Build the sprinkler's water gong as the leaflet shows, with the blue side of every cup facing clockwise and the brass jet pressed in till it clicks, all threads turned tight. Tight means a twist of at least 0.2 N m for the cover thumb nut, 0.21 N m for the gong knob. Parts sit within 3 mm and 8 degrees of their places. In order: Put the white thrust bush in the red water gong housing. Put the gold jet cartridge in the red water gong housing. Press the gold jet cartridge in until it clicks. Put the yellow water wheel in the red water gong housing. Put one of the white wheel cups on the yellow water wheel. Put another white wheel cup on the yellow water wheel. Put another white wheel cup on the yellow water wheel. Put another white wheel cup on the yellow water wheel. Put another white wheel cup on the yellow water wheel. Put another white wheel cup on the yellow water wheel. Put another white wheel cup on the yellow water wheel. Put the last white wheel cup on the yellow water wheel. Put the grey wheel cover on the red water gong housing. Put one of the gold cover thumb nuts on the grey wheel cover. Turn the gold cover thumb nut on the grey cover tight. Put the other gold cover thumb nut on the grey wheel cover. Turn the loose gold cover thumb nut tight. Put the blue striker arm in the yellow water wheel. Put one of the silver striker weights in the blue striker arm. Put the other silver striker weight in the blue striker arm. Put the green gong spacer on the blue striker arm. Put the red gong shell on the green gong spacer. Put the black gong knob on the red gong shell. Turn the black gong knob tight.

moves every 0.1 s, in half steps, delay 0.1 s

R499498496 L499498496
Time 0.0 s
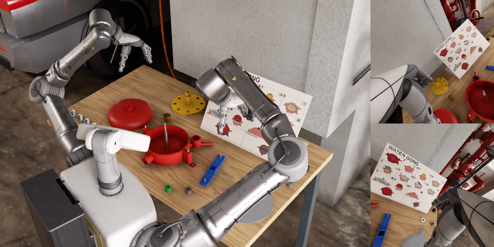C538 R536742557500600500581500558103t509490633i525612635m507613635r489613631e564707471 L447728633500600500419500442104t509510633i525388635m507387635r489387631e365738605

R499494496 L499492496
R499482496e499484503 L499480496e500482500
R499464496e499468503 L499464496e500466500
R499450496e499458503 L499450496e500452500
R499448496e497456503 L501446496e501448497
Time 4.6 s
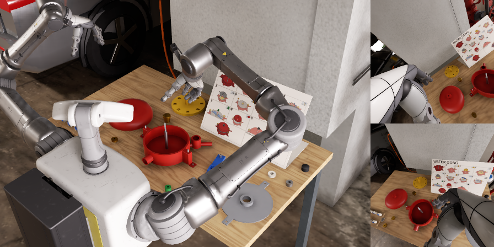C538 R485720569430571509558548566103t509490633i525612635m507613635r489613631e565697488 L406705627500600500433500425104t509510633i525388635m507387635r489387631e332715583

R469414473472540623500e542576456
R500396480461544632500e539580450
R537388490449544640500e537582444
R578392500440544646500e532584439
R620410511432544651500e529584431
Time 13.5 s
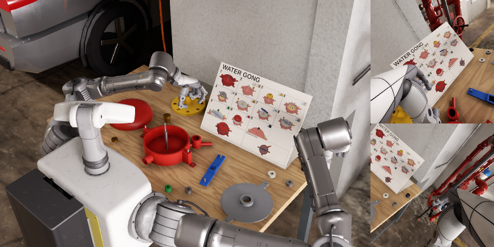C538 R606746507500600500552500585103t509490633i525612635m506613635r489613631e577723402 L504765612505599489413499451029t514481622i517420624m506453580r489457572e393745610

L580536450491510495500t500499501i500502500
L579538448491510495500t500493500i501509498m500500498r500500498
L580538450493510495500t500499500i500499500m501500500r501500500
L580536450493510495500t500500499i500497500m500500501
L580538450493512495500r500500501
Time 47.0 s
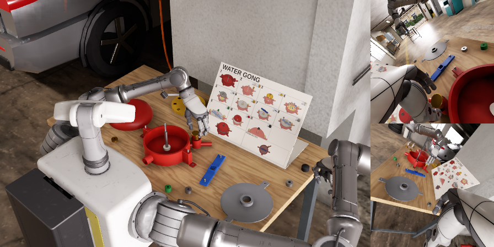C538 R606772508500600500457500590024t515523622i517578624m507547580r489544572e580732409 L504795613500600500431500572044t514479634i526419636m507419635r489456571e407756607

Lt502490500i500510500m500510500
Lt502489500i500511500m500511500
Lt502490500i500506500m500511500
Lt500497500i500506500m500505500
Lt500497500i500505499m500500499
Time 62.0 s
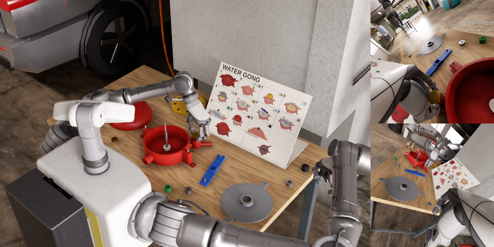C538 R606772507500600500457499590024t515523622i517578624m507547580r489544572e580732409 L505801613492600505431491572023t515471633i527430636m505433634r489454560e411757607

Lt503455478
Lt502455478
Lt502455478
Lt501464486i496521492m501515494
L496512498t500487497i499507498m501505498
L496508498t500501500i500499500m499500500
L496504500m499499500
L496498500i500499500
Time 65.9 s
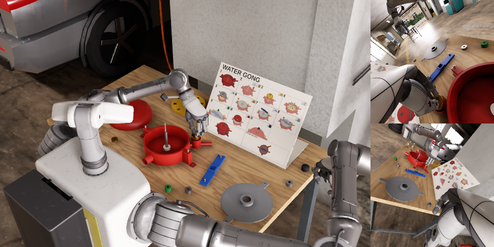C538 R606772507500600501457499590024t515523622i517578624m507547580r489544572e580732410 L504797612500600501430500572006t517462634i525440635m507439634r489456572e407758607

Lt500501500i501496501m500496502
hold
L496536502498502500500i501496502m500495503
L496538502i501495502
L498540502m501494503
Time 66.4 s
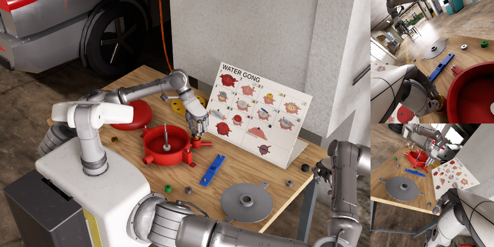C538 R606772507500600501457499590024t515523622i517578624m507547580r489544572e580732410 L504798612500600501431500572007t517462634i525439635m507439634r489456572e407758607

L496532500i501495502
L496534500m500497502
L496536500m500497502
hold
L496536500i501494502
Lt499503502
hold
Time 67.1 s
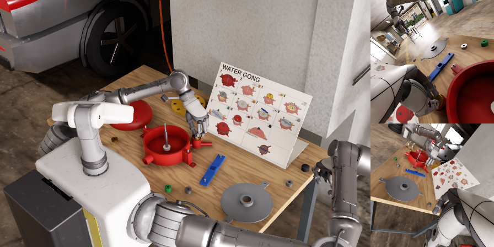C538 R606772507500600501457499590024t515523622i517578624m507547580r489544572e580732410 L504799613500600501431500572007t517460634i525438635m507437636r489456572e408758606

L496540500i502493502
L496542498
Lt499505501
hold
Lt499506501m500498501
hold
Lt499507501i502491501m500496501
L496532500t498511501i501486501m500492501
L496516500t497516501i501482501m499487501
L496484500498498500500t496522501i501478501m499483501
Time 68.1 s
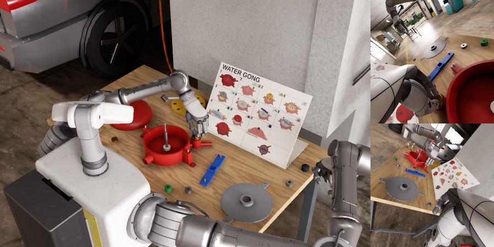C538 R606772507500600500457499590024t515523622i517578624m507547580r489544572e580732410 L504799613500600501431499572008t517460633i526437634m507436635r489456572e408758606

L495452507500492500500t495527501i500483500m499479501
L490434539500472498500t498513500i499495500m500489500
L483440572500452498500t500502500m501497500
L482462588500442498500t501496500i500502500m501502500
L485480590500436498500i500502500e475482506
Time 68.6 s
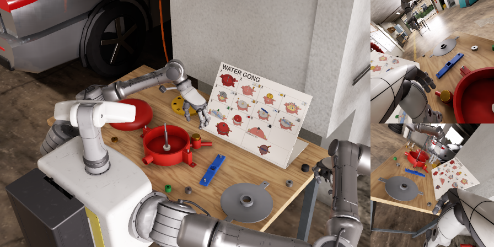C538 R606772507500600500457499590024t515523622i517578624m507547580r489544572e580732409 L503788621500600500418500557053t513485634i526416635m506415636r489456572e403753608

L484492586500434500500
L486494582502434500500m500501500
L485496578502434498500
L485498576502434498500
L485502576502434500500
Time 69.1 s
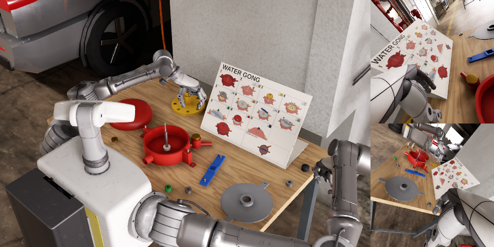C538 R606772508500600500457500590024t515523622i517578624m507547580r489544572e580732409 L499785644500600499400500499048t513481634i526418635m507417636r489456572e396750609

L487502578502434500500
L488504580502434500500
L486506582502434500500
L485506590502434502500
L483506594502438502500
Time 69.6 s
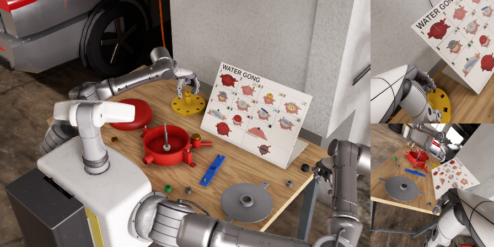C538 R606772508500600500457500590024t515523622i517578624m507547580r489544572e580732409 L496785666500600499419500441048t513481634i526418635m507417636r489456572e399751609

L486506582504452500500
L490504563504468500500
L493502533502484502500
L495500509
hold
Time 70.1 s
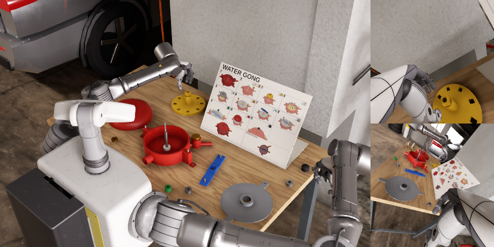C538 R606772508500600500457500590024t515523622i517578624m507547580r489544572e580732409 L493787686500600499447499415048t513481634i526418635m507417636r489456572e410749609

L498500498502500500500
L502502498
L509510493
L515518489
L513530489502500500500
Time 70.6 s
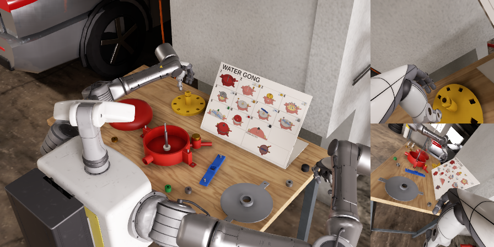C538 R606772508500600500457500590024t515523622i517578624m507547580r489544572e579732409 L494788685500600500448500415048t513481634i526418635m507417636r489456572e411750609

L507538493
L504542496
L500540498
L498532498
L498522498
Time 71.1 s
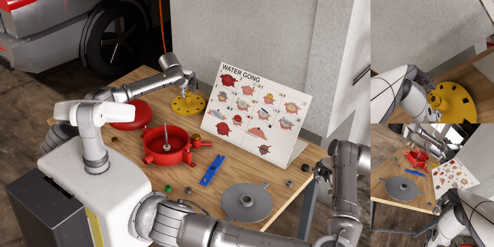C538 R606772508500600500457500590024t515523622i517578624m507547580r489544572e579732409 L496798684500600501448501415048t513481634i526418635m507417636r489456572e413755607

hold
L498502498
L498498498
hold
Lt500499500i500502500m500502500
Lt501495500i500505500m500505500
Li500505500m500505500
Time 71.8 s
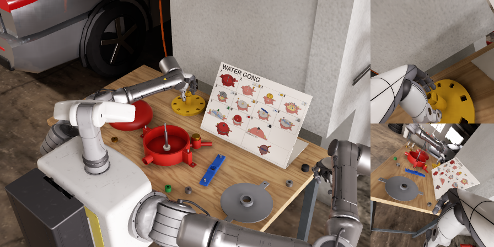C538 R606772508500600500457500590024t515523622i517578624m507547580r489544572e579732409 L496801684500600501448501415047t513481634i526418635m507418636r489456572e413757606

Lt501496500i500505500m500505500
Lt501496500i500505500m500505500
Li500505500m500505500
Lt501496500i500505500m500505500
Lt501496500i500505500m500506500
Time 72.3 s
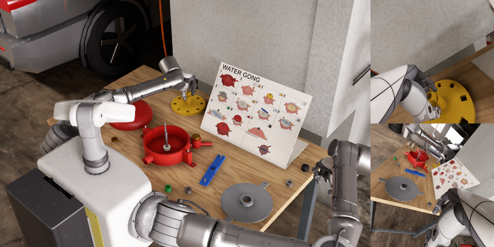C538 R606772508500600500457500590024t515523622i517578624m507547580r489544572e579732409 L496801684500600501448501415032t514474634i526427636m507426636r489456572e413757606

Lt501496500i500505500m500506500
Lt501496500i500505500m500506500
Lt500501500i500506500m500501499
Lt500497499i500502499m500503498
Lt501490498i499503499m500506498r500500498
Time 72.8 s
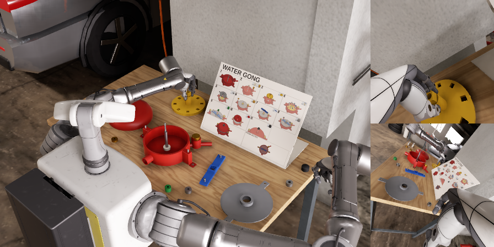C538 R606772508500600500457500590024t515523622i517578624m507547580r489544572e579732409 L496801684500600501448501415023t515472634i526433636m507432636r489456572e413757606

Lt501485497i499504498m500507498r500500497
L498496498t501487497r500500497
L498488498t501487497i499506498m499507497r500500497e506488503
L498472496t501487497r500500497
L495446488500506500500t501486496m500508497r500500497
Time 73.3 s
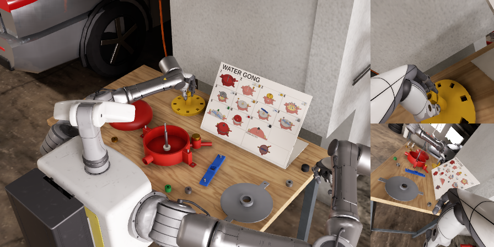C538 R606772508500600500457500590024t515523622i517578624m507547580r489544572e579732409 L496801684500600501448501415021t515470634i526434635m507433636r489456568e413756607

L492426477500514500500t501484496i499507498r500500497
L484414455500522500500t501483495m500509496r500499497
L478416434500530500500t501482495i498508498m499510496r500499497
L474426418498536500500t501482495r500499497
L473434410498538500500t501483495
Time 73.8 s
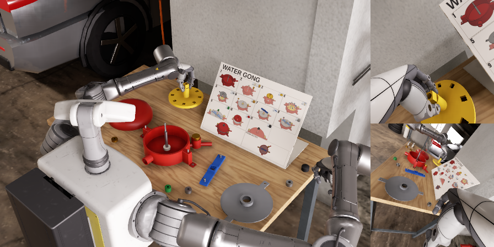C538 R606772508499600500457500590024t515523622i517578624m507547580r489544572e579731409 L493783675500600502435501424020t515470634i526434635m507433636r489455563e402750609

L471444404498540500500t501483495i499508497r500499498e436474502
L470450400496544500500t501483495
L468456399496544500500t501482495r500499499
L468460399498544500500t501482495
L468466397498544500500t501482495
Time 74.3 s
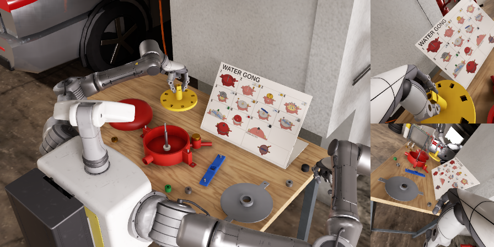C538 R606772508499600500457499590024t515523622i517578624m507547580r489544572e580732409 L486769649500600502411501454020t515470634i526434635m506433636r489454560e383744609

L470468396496542500500t501482495
L468472395496540500500t501482495
L468476395498536500500t501482495
L470484400498530502500t501482495
L473494410496524502500t501482495
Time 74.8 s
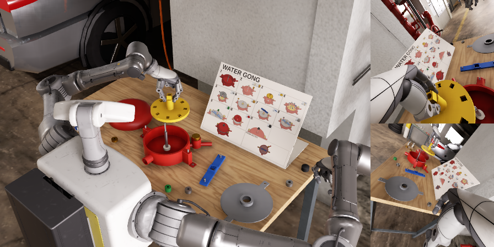C538 R606772508499600500457500590024t515523622i517578624m507547580r489544572e580732409 L478762621501600502401501489020t515470634i526434635m506433636r489454560e370739606

L482502435496516500500t501482495
L488508463498508500500t501482495
L494506484498504500500t501482495
Lt501482495
L498496498t501482495
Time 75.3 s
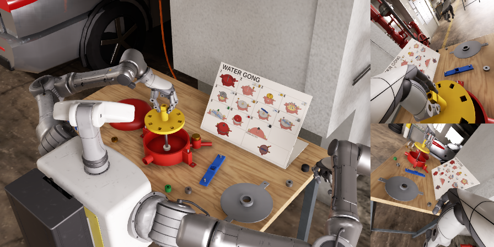C538 R606772508500600500457500590024t515523622i517578624m507547580r489544572e580732409 L474763607500600501400500502020t515470634i526434635m506433636r489454560e365739605

Lt501482495
Lt501482495
Lt501482495
Lt501482495
L500496498t501482495
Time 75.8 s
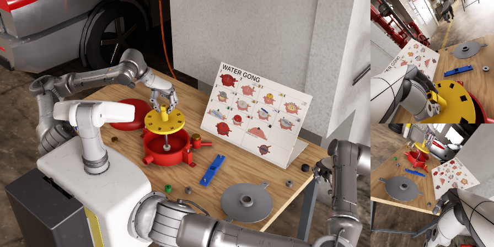C538 R606772508500600500457500590024t515523622i517578624m507547580r489544572e580732409 L474763607500600500400500503020t515470634i526434635m506433636r489454560e365739605

Lt501482495
Lt500482495
Lt500482495
Lt500482495
L496498498500500498500t500482495
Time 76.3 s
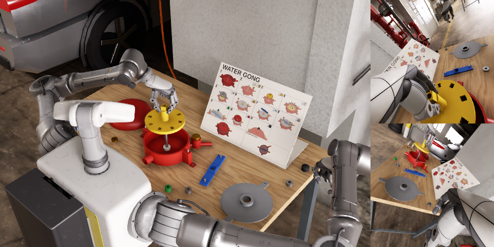C538 R606772508500600500457500590024t515523622i517578624m507547580r489544572e580732409 L474763607500600500400500503020t515470634i526434635m506433636r489454560e365739605

L494500499502500496500t500482495
L494500499502500496500t500482495
L496502498t500482495
L498506498t500482495
L500512498t500482495
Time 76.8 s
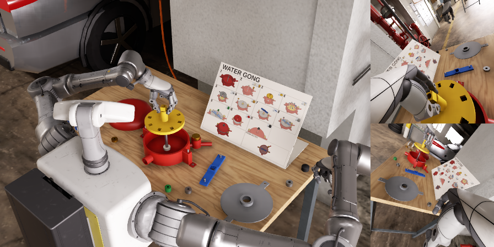C538 R606772508500600500457500590024t515523622i517578624m507547580r489544572e580732409 L474764607502600501400502503020t515470634i526434635m506433636r489454560e363739604

L498520498t500482495
L498530498t500482495
L498536498t500482495
L498536498t500482495
L498530498t500482495
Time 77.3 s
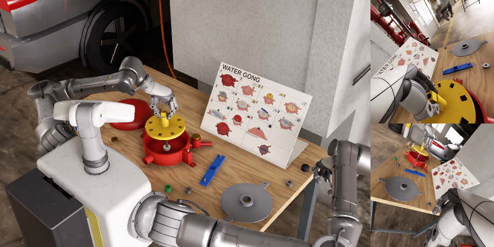C538 R606772508500600500457500590024t515523622i517578624m507547580r489544572e580732409 L474771607502600501400502503020t515470634i526434635m506433636r489454560e363743603

L498520498t500482495
L498510498t500482495
Lt500482495
Lt500482495
Lt500482495
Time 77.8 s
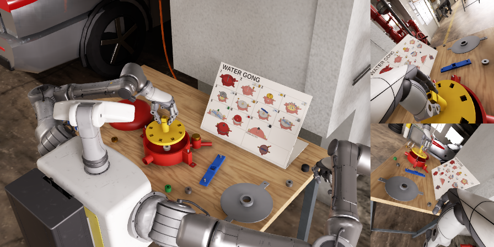C538 R606772508500600500457500590024t515523622i517578624m507547580r489544572e580732409 L474777607502600501400502503020t515470634i526434635m506433636r489454560e362746602

Lt500482495
L498504498t500482495
L498520498t500482495
L498536498t500482495
L498548498t500482495
L498554498t500482495
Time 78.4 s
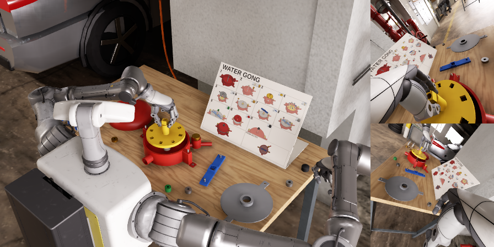C538 R606772508500600500457500590024t515523622i517578624m507547580r489544572e580732409 L474782607502600501400502503020t515470634i526434635m506433636r489454560e362749601

L498554498t499482495
L498544498t499482495
L498530498t499482495
L498516498t499482495
Lt499482495
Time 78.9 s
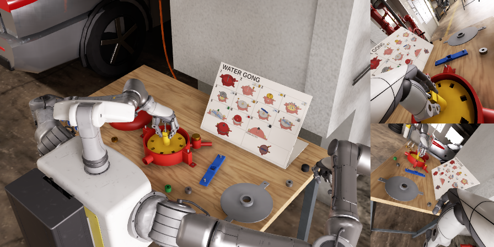C538 R606772508500600500457500590024t515523622i517578624m507547580r489544572e580732409 L474795607502600501400502503020t515470634i526434635m506433636r489454560e361756599

Lt499482495
Lt499482495
Lt499482495
L498500498t499491498i499504499m500505498
Lt500501500i500501500m500501500
Li500499500m500499500
hold
Lt500500499i500499500m500499500
Lt500501500i500499500m500499500
Lt499505500i500494500m500495500r500500501
Lt499507500i500490500m500489499r500502505
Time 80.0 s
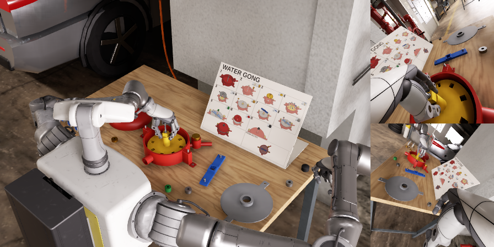C538 R606772508500600500457500590024t515523622i517578624m507547580r489544572e580732409 L474796606502600501400502503024t515472634i526432635m506431636r489454560e361757599

Lt499507500i500490500r500501506
Lt500503500r500501506
Lt500500501i500497500m500499500r500501506
Lt500499500
L498492500r500501503
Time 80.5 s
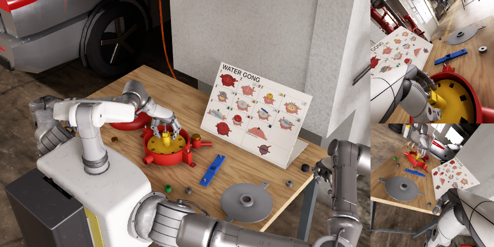C538 R606772508500600500457500590024t515523622i517578624m507547580r489544572e580732409 L474796606502600501400502503043t514479634i526421635m507420635r489456568e361757599

L498482500
L498462498
L498436498
L493418507500496500500
L480408518500490500500
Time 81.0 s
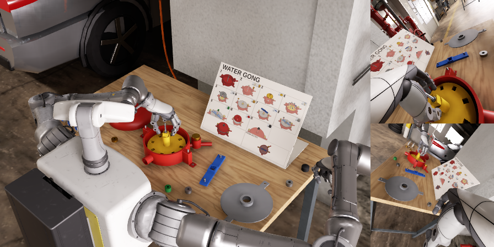C538 R606772508500600500457500590024t515523622i517578624m507547580r489544572e580732409 L474788607502600501400502503042t514478634i526421635m507420635r489457571e361752600

L461418538500484500500
L439446558498478500500
L425472574498472500500
L419488578500468502500
L421498578500466502500
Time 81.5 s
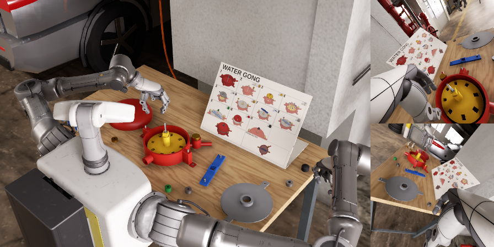C538 R606772508499600500457499590024t515523622i517578624m507547580r489544572e580732409 L462771619502600501401502485042t514478634i526420635m506420635r489457571e351737598

L421506578500464502500
L421512578500464502500
L421514578500466500500
L423516578500468500500
L423520576500472502500
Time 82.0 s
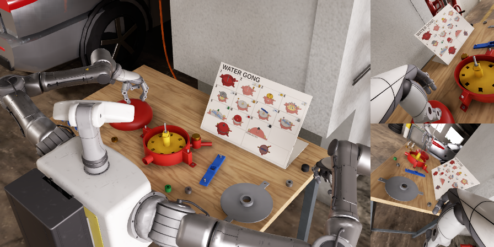C538 R606772508500600500457499590024t515523622i517578624m507547580r489544572e580732409 L440773641501600500411501454042t514478634i526420635m506420635r489457571e338727590

L430520569502478502500
L443518556502484502500
L461512534502490502500
L483504514
hold
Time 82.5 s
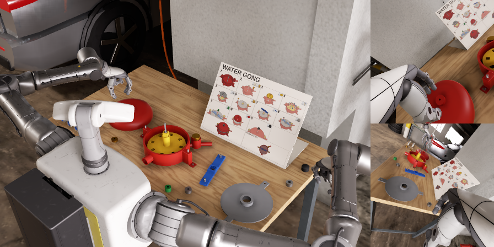C538 R606772508500600500457500590024t515523622i517578624m507547580r489544572e580732409 L424778657500600500421500438042t514478634i526420635m506420635r489457571e334725587

hold
L500498496500500500500
hold
hold
B499498505
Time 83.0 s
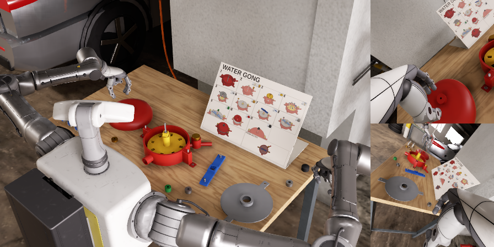C538 R606772508500600500457500590024t515523622i517578624m507547580r489544572e580732409 L424778658500600500421500438042t514478634i526420635m506420635r489457571e335725587

B495492520
B490485537
B487480549
B487479550
B490482542
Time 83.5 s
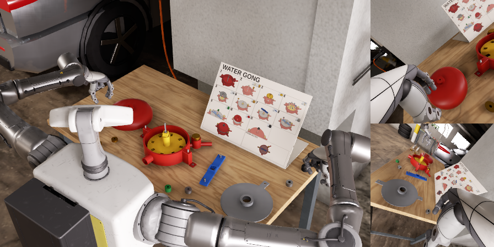C538 R601772520500600500447500585024t515523622i517578624m507547580r489544572e586732418 L402778648500600500429500429042t514478634i526420635m506420635r489457571e324724570

B494490525
hold
hold
hold
hold
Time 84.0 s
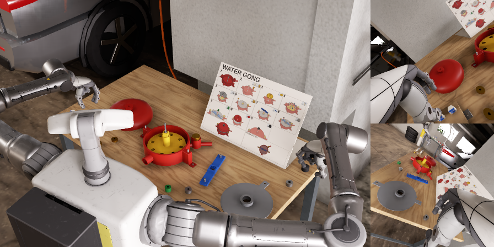C538 R598773528499600500442500581024t515523622i517578624m507547580r489544572e590732426 L392778642500600500434500425042t514478634i526420635m506420635r489457571e318725556

hold
hold
hold
hold
hold
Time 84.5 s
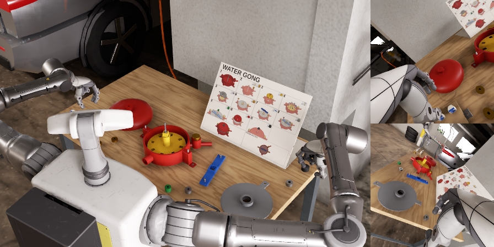C538 R598772527500600500442500581024t515523622i517578624m507547580r489544572e590732426 L392778642500600500434500425042t514478634i526420635m506420635r489457571e317725556

hold
Lt500501500i499498500m500501500
Lt499507501i498490502m499509496
Lt497518502i495479502m499524478
Lt496526500i494474499m500530458
Lt496523498i493480497m501520454
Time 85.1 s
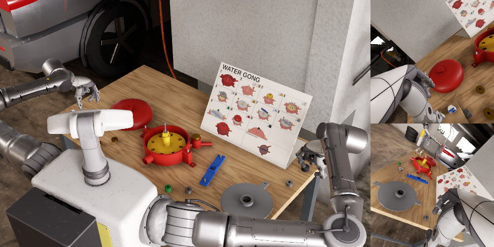C538 R598772527500600500442500581024t515523622i517578624m507547580r489544572e590732426 L392778642500600500434500425054t511492636i522403638m506440619r489457571e317725556

Li495489497
Lm501502491
Lm500500497
Lm500499498
L500510498t501495500i500503501
L500530498t501491500i500507501
